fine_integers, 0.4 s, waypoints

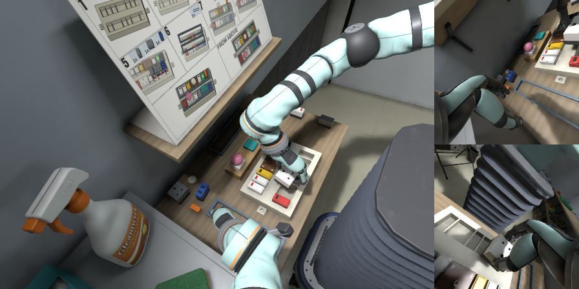R 354 78 101, 10 -8 -99, -98 14 -11, 39, tips 12 13 104, 17 64 105, 3 65 105. L 404 294 121, 0 0 -100, -94 34 0, 50, tips 13 -8 104, 17 -71 106, 4 -71 105. Base. Camera 269 408 671, 43 -44 -79, -82 -56 -14
35428,7787,10134,-20285,23567,-1913,3944,1185,1266,10440,1706,6442,10508,319,6497,10534,40361,29444,12092,18015,-25722,5,5020,1253,-786,10443,1737,-7059,10569,388,-7072,10526,0,0,0

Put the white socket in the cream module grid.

34276,9477,10115,-22250,22039,-1855,2472,1301,3438,9955,1686,5104,10225,340,5755,10335,40367,29411,12100,18012,-25724,9,4992,1254,-818,10443,1736,-7038,10568,391,-7116,10529,-2,0,0
